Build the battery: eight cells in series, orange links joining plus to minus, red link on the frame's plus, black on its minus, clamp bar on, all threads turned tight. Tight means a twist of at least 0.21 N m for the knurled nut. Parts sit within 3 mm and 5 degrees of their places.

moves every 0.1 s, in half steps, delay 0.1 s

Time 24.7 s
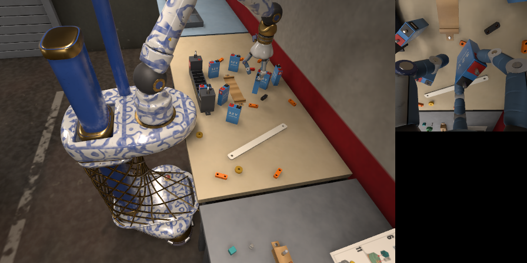C548 R566640466500600500592500461053t500470645i534516646m466516646e500542442

R397460521499556502500
R396462521499556502500
R393464522500556500500
R395468523500556500500
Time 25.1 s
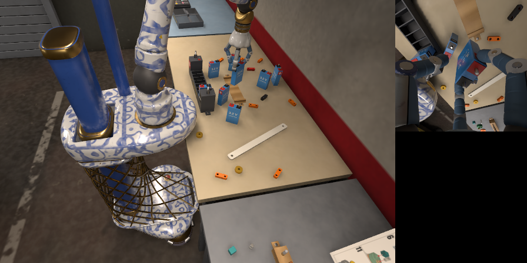C548 R543632471500600501568500427053t500470645i534516646m466516646e482533435

R395474523499556502500
R402484521499552502500
R416496516499546502500
R436510512499534502500
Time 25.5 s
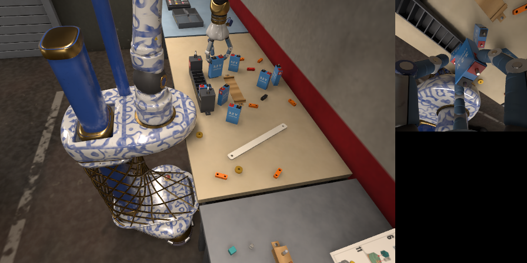C548 R521628475501600501534500406053t500470645i534515646m466515646e470529424

R453520509499524502500
R475522505499514502500
R491520503
R498512501500502500500
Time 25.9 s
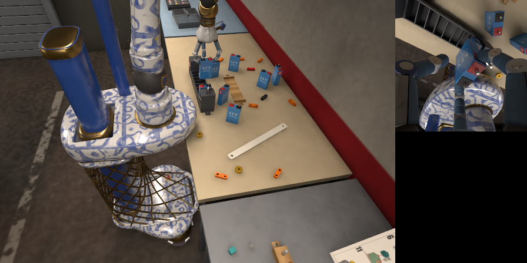C548 R513632477500600500518500402053t500470645i534515646m466516646e468529422

hold
hold
hold
hold
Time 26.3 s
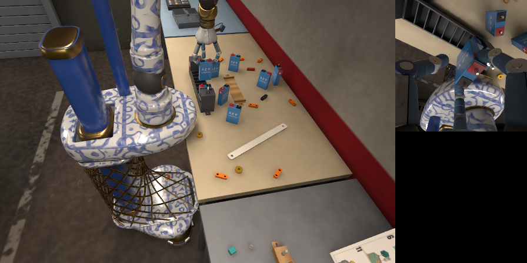C548 R512633477500600500518500402053t500470645i534515646m466516646e469529423

hold
hold
hold
hold
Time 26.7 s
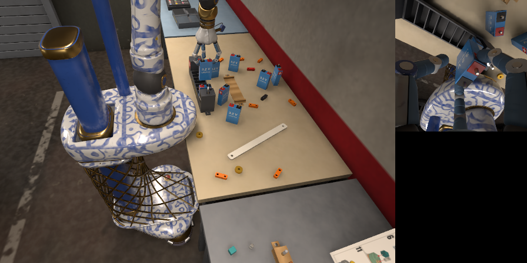C548 R512633477500600500518500402053t500470645i534515646m466516646e469529423

hold
hold
hold
hold
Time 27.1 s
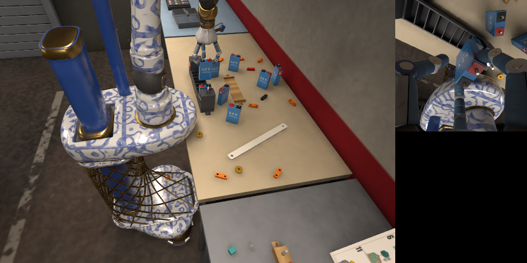C548 R512633477500600500518500402053t500470645i534515646m466516646e469529423

hold
hold
hold
hold
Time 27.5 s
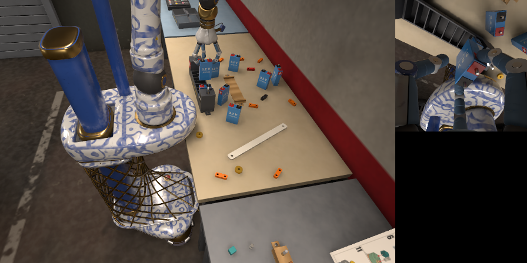C548 R512633477500600500518500402053t500470645i534515646m466516646e469529423

R497508497500498500500
R495520496
R497538497
R500550500
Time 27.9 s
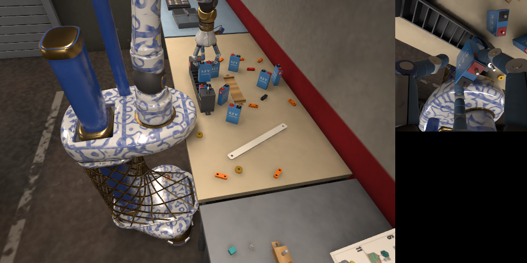C548 R512637477500600500519500402053t500470645i534515646m466516646e469529423

R500558500
R501556498
R501542498
R498524499
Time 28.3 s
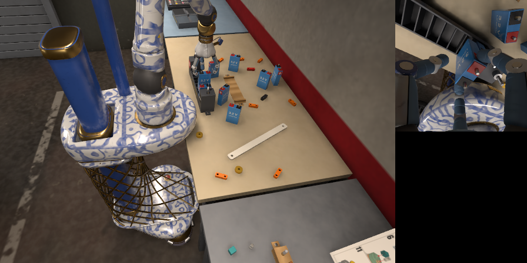C548 R512649477500600500518500402053t500470645i534515646m466516646e472531431

R498510499
hold
hold
hold
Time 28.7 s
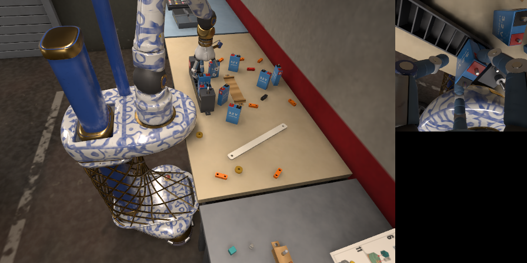C548 R512651477500600500519500402053t500470645i534515646m466516646e473531434

hold
hold
hold
hold
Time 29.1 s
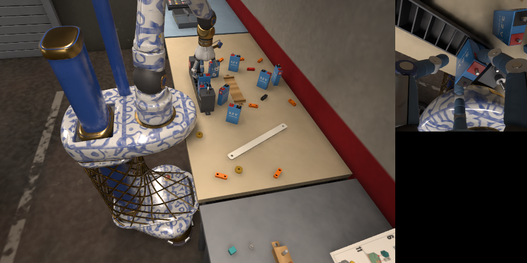C548 R512651477500600500519500402053t500470645i534515646m466516646e473531434

hold
hold
hold
hold
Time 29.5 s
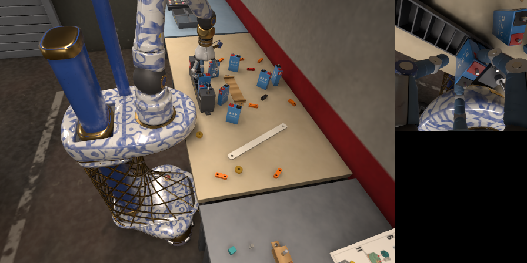C548 R512651477500600500519500402053t500470645i534515646m466516646e473531434

hold
hold
hold
hold
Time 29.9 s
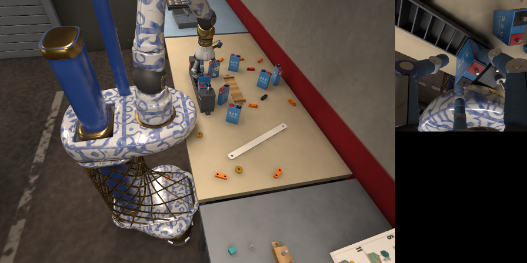C548 R512651477500600500519500402053t500470645i534515646m466516646e473531434

hold
hold
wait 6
R500498500499500502500
R502500499
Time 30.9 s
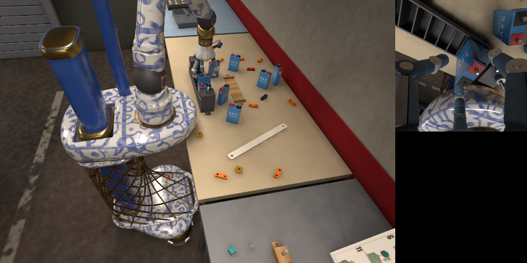C548 R512651477500600500519500402053t500470645i534515646m466516646e473531434

R502504499
R500508500
R500514500
R500520500
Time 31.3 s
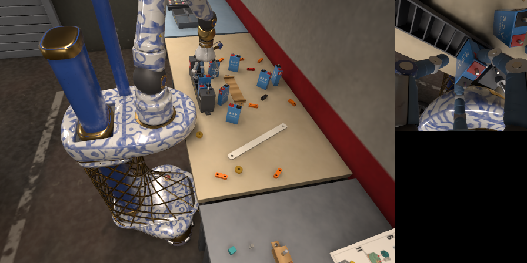C548 R512653477500600500519500402053t500470645i534515646m466516646e474532435

R499526502
R499530502
R499526502
R500518500
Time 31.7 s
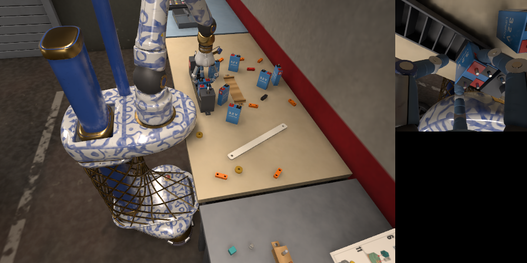C548 R512659477499600500519500402053t500470645i534515646m466516646e476534440

hold
hold
hold
hold
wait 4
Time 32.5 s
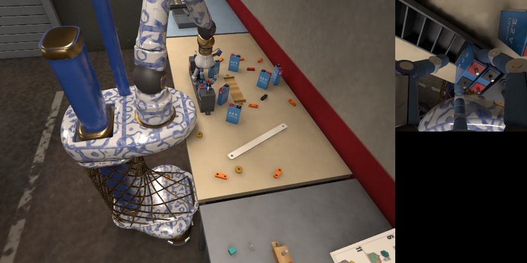C548 R512661477500600500519500402053t500470645i534515646m466516646e477534442

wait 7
R500500500
R500502500t500498501i493500499m507500499
Rt500491501i499503500m501503500
Rt500485501i505507500m495507500
Rt500486501i506507500m494507500
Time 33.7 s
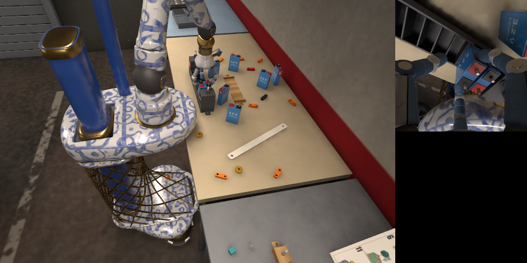C548 R512662477500600500519500402059t500465646i534517646m465517647e477535442

R500498500i507506501m494506500
R500488500i504503500m497503500
R501474498t500498500m498501500
R504450495
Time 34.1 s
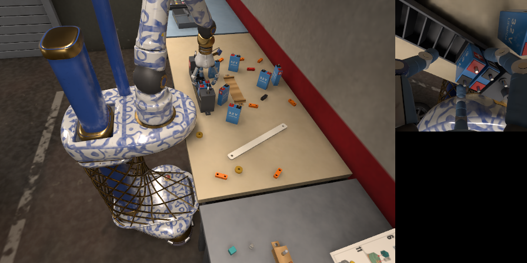C548 R512660477500600500518500402078t500454647i541524647m459524647e477534441

R507428492500502500500
R513416485500506500500
R522418475500510500500
R534434464498516501500
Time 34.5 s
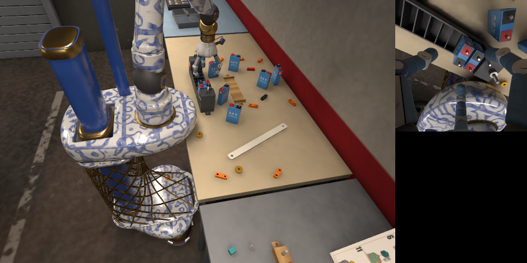C548 R514644475500600501516501401079t500453647i541524646m459524647e472530430

R542458456498520501500
R554484447498524499500
R561508435498528499500
R568528428500530500500
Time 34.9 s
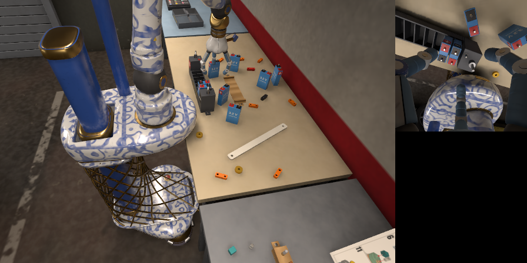C548 R524637464499600500499500400079t500453647i541524646m459524647e471529422

R568540427500530500500
R566544428498530499500
R562544433499530498500
R553538443499524498500e540518533
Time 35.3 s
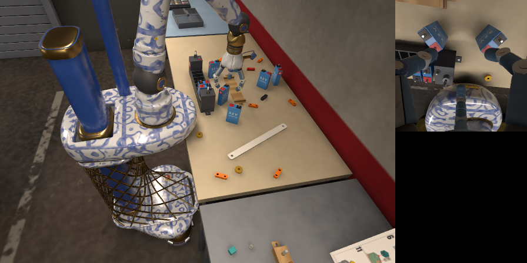C548 R539645448499600501476500403079t500453647i541524646m459524647e478531427

R540528456499518498500
R528518471498514499500
R516512482500508500500
R507506492
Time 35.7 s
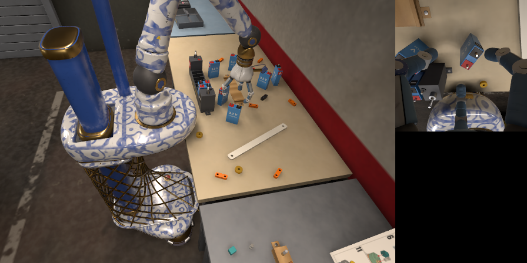C548 R547651439499600500463500407079t500453647i541524646m459524647e486534433

hold
hold
hold
R499508502
R499518502
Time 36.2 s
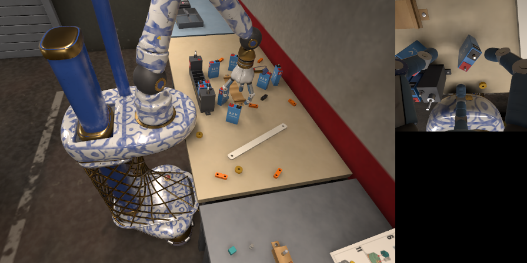C548 R547651439499600500463500407079t500453647i541524646m459524647e487534433

R502530501500502500500
R502540501
R500540500
R500532500t500503500i498498500m503499500
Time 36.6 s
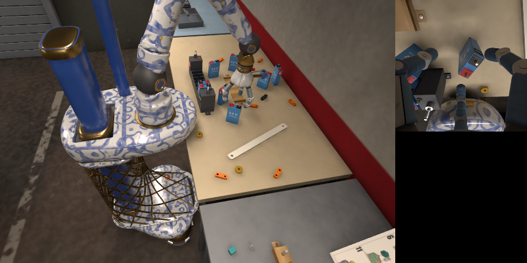C548 R547658439499600500462500407079t500453647i541524646m459524647e491537436

R498524499t500508500i493496500m507496500
R498516499t500512500i490494500m510494500
R500506500t500512500i490494500m510494500
Rt500501500i499499500m502499500
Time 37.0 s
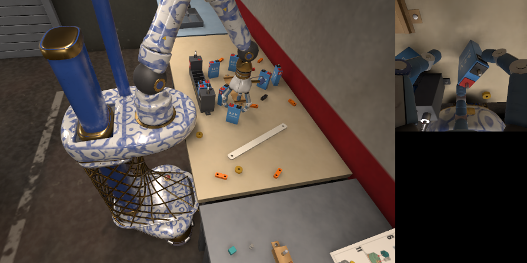C548 R547664439499600500462500407065t500460647i536520646m464520647e495539438

Rt500500499i496498499m505498499
Rt500501499i493497498m508497498
Rt500503499
R500500500t500506499i490496498m510496498
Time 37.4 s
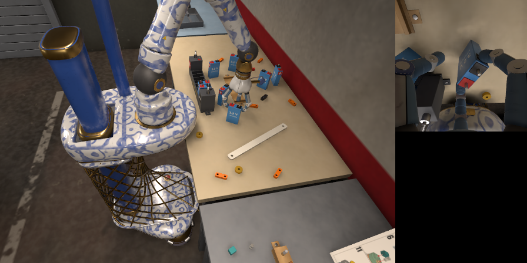C548 R547664439500600500462500407059t500464646i535518646m466518647e495539438

Rm510496498
hold
Rt500501500
hold
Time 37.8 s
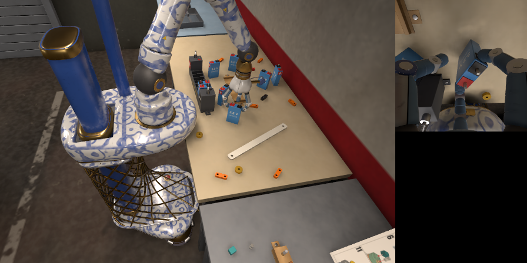C548 R547664439500600500462500407054t500470645i535516646m467516646e495539438

hold
R500486500
R499468502
R497440503
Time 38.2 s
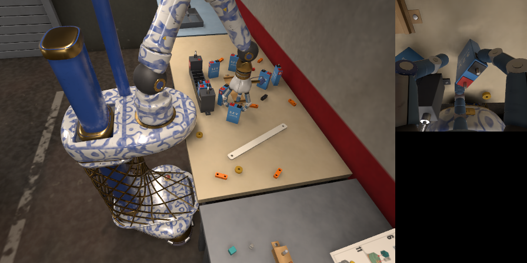C548 R547663439500600500462500407054t500470645i534516646m467516646e494539438

R491416508500498500500i490498498
R484400520498492499500
R474394532498488499500
R463400547500482500500
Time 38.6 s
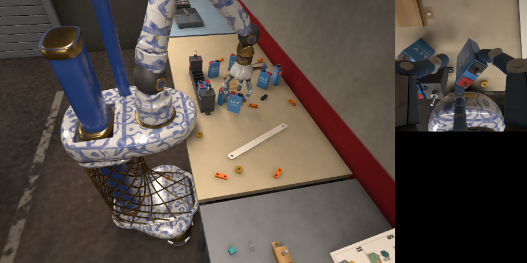C548 R545646441500600500465501406054t500470645i534516646m467515646e483533430

R451416560499478502500
R440436574499472502500
R430454586499468502500
R427470591499468502500
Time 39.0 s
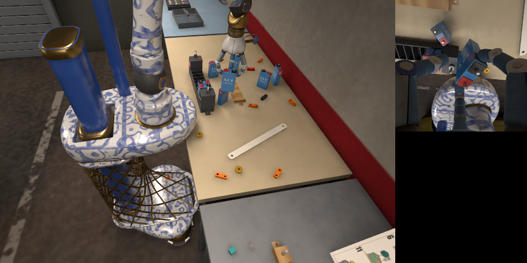C548 R535628454500600500481500402054t500470645i534516646m467515646e471529419

R426484593499466502500
R427500589499468502500
R434514580502472501500
R447528564502476501500
